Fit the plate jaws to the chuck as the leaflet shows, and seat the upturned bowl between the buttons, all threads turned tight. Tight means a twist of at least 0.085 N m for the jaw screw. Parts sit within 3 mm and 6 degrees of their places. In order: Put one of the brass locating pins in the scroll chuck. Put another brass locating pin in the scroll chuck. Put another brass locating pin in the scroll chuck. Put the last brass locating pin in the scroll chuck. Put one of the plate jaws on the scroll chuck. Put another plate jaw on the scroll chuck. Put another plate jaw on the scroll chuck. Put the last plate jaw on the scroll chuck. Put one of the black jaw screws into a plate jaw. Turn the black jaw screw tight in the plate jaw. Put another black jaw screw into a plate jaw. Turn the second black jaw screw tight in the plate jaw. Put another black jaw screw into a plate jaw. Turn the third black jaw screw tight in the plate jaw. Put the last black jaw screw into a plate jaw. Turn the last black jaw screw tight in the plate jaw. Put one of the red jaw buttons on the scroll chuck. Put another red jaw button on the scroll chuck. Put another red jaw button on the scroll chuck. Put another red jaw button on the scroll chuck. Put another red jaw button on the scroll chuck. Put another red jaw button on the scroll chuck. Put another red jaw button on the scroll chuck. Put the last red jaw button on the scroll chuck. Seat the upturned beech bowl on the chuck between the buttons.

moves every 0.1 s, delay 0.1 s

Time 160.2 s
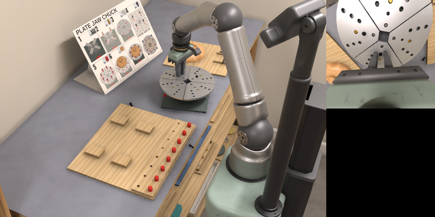C540 R523779635500600500443500418017e555673564

R500500500500448500500
R500500500500449500500
R500500500500449500500
R500500500500448500500
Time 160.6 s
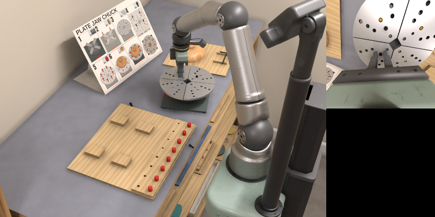C540 R523779635500600500518500402017e560673566

R500500500500448500500
R500500500500449500500
R500500500500449500500
R500500500500448500500
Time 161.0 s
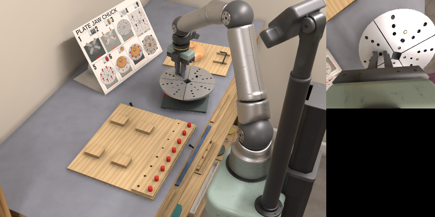C540 R523779635500600500583500444017e564673569

R500500500500448500500
R501500500500452500500
R501500500500471500500
R500500500500490500500
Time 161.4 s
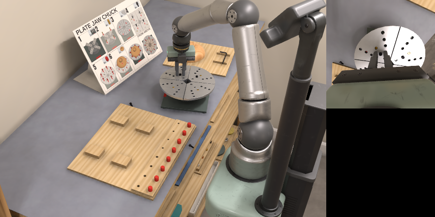C540 R523779635500600500599500513017e569674571

hold
R500500500500500500484
hold
hold
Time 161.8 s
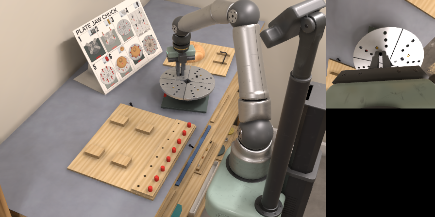C540 R523779635500600500599500517009e569674572

hold
R500500500500504500500
R500500500500523500500
R500500500500543500500
R500500500500551500500
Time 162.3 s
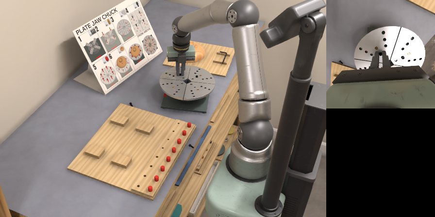C540 R523779635500600500600500502009e568674571

R500500500500552500500
R500500500500553500500
R500500500500553500500
R500500500500553500500
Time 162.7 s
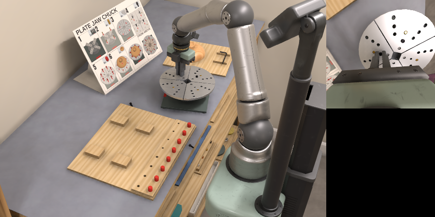C540 R523779635500600500571500430009e564673568

R500500500500553500500
R500500500500553500500
R500500500500552500500
R500500500500552500500
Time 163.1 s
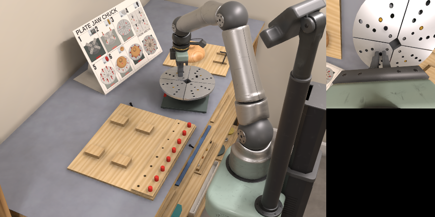C540 R523779635500600500498500400009e559673566

R500500500500553500500
R500500500500553500500
R500500500500553500500
R500500500500553500500
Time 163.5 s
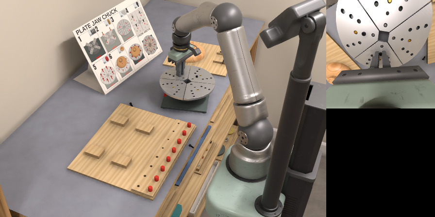C540 R523779635500600500427500432009e554673563

R500500500500553500500
R500500500500553500500
R500500500500553500500
R500500500500553500500
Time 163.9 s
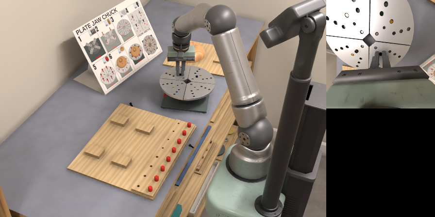C540 R523779635500600500400500507009e549674561

R500500500500552500500
R500500500500552500500
R500500500500553500500
R500500500500553500500
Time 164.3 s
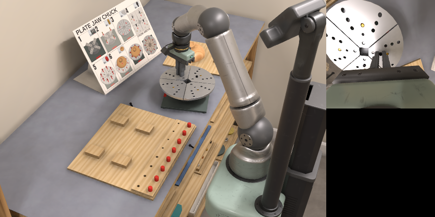C540 R523779635500600500436500577009e543675559

R500500500500553500500
R500500500500552500500
R500500500500553500500
R500500500500553499500
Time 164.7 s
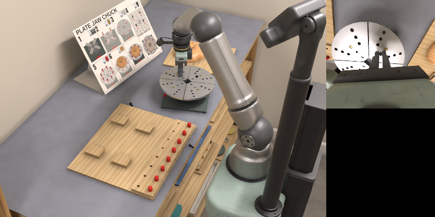C540 R523779635500600500521500598009e536678556

R500500500500549499500
R500500500500530500500
R500500500500510500500
hold
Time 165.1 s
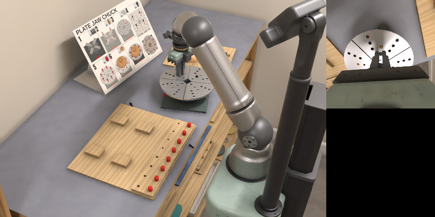C540 R523779635500600500570500571009e531680554

hold
R500500500500493500510
R500500500500484500508
R500500500500469500500
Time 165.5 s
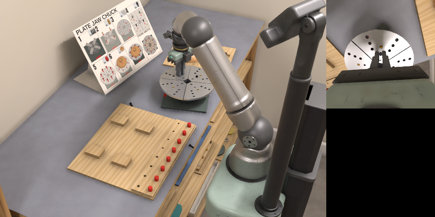C540 R523779635500600500568500573016e532679554

R500500500500455500500
R500500500500450500500
R500500500500449500500
R500500500500448500500
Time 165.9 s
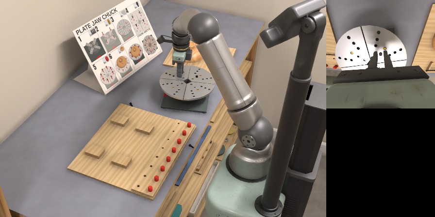C540 R523779635500600500514500599017e537677556

R501499500500448500500
R500500500500449500500
R500500500500449500500
R500500500499448500500
